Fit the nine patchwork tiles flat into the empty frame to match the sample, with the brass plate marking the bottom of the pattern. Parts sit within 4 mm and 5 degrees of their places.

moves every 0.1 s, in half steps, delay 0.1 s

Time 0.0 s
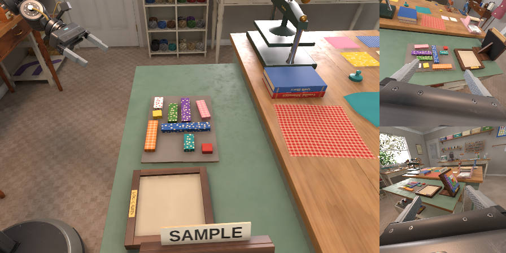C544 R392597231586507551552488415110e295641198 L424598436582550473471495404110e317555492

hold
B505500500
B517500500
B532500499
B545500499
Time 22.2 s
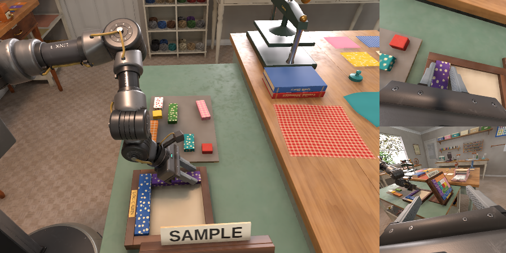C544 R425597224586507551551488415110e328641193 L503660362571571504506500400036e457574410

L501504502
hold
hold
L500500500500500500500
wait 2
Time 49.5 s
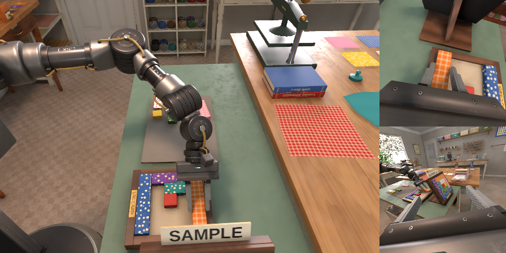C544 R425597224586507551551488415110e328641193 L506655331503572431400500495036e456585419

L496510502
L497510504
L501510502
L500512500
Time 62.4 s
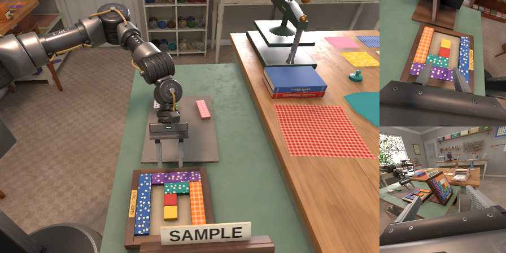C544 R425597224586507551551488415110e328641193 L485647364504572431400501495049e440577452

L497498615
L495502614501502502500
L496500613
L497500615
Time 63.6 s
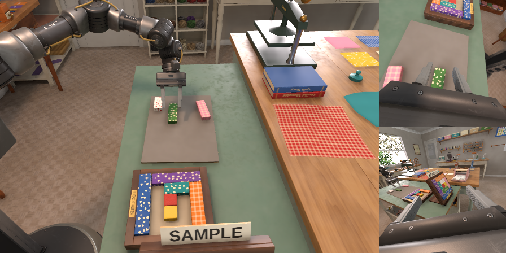C544 R425597224586507551551488415110e328641193 L483650436502572430400500498049e418576473

L500540518
L500524504
hold
hold
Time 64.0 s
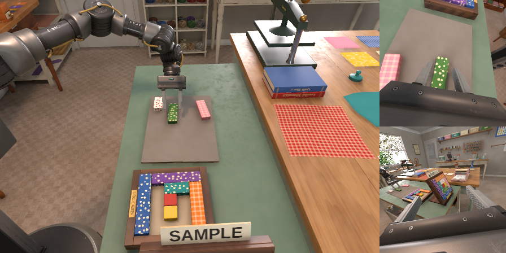C544 R425597224586507551551488415110e328641192 L483657440501572431400500499049e420579472

hold
hold
L500510500
L499520498
L500522500
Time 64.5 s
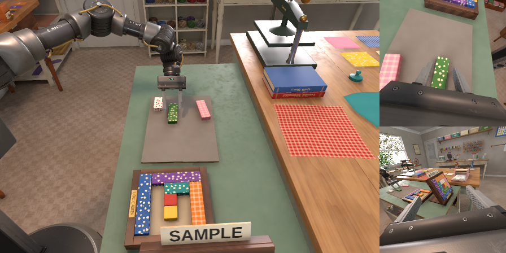C544 R425597224586507551551488415110e328641192 L483658440501572431400500499049e420579472

L500520500
L500514500
L500510500
L500504500
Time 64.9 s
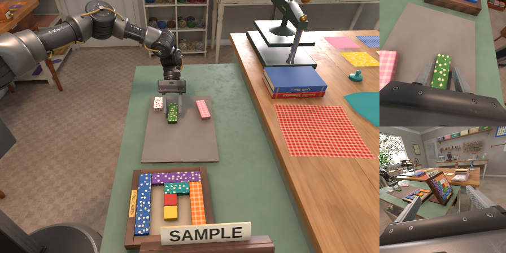C544 R425597224586507551551488415110e328641192 L483662440501572431400500499049e421582472

hold
hold
L500500500500500500460
L500500500500500500460
L500500500500500500460
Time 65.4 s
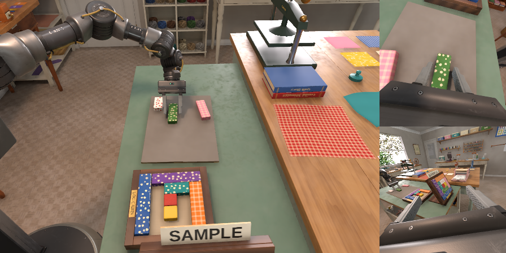C544 R425597224586507551551488415110e328641193 L483662440501572431400500499049e421582472

L500500500500500500463
L500496500
L499474498
L498448492
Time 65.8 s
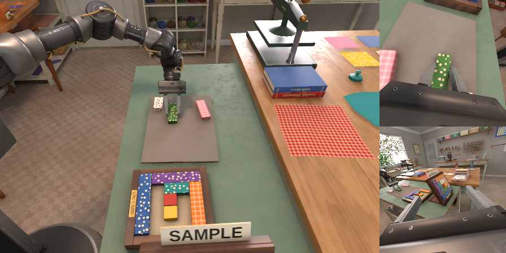C544 R425597224586507551551488415110e328641193 L483662440501572431400500499036e421582472

L498432467
L496432437
L494450412500498500500
L493470397
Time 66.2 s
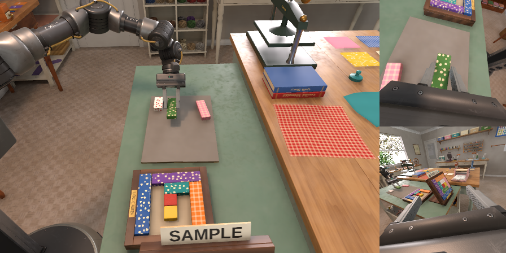C544 R425597224586507551551488415110e328641193 L482650433501572431400501499036e418576474

L493488393498498501500
L494496390
L493500388
L494500390e529498478
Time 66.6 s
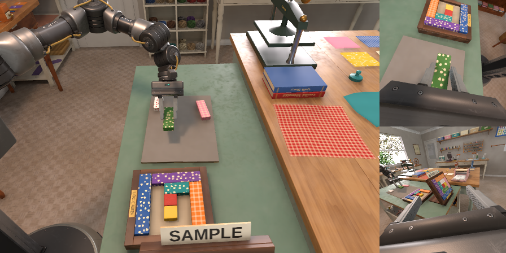C544 R425597224586507551551488415110e328641192 L481646410502573431400500497036e418577474

L493500388500498500500
L493498388
L493500388
L493500388497498499500
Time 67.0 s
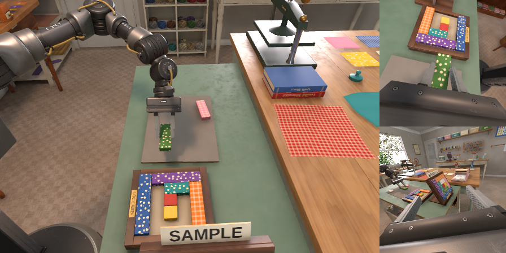C544 R425597224586507551551488415110e328641193 L479646387502573432400500496036e425577468

L494500390e548498450
L493500388
L494500390500498500500
L493504388
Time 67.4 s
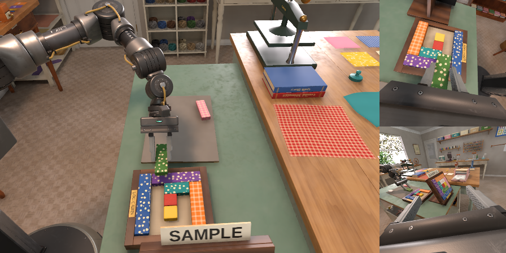C544 R425597224586507551551488415110e328641192 L478646364503572431400500495036e436577458

L494512395
L494520408
L496530437
L497536468500498500500
